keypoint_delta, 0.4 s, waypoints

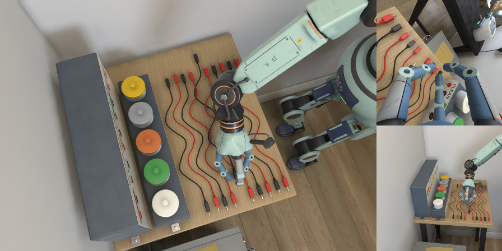R 111 897 170, 12 72 -68, -79 -35 -51, 20, tips 0 -18 146, 16 9 147, -16 9 147. Camera 1026, -2 94 33, 100 2 0

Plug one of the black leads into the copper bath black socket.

R471527491486495492513507510t500504498i494497497m506497497
